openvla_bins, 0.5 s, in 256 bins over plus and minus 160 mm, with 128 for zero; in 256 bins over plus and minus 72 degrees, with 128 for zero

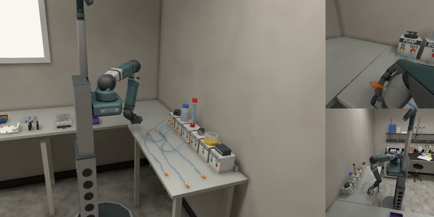R -228 129 2141, -31 56 77, 89 -12 44, 1, tips 18 35 105, 18 57 107, 7 45 63. Camera 897, 4 -94 -34

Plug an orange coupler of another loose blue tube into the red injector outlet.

176 101 81 124 147 147 0 129 130 126 129 127 127 128 128 128
